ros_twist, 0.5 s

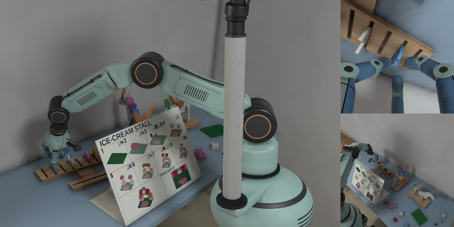R 604 345 86, 32 -8 -94, 19 98 -2, 26, tips 0 -21 146, 18 11 146, -18 11 146. Base. Camera -544 1040 900, 59 -69 -42, -74 -67 6

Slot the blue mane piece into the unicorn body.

twist: {linear: {x: 0.006, y: 0.009, z: -0.018}, angular: {x: 0.00, y: 0.00, z: 0.00}}
gripper: {position: 0.026}
thumb: {thumb_x: 0.000, thumb_y: 0.000, thumb_z: 0.000}
index: {index_x: 0.000, index_y: 0.000, index_z: 0.000}
middle: {middle_x: 0.000, middle_y: 0.000, middle_z: 0.000}
cmd_vel: {linear: {x: 0.000, y: 0.000}, angular: {z: 0.000}}
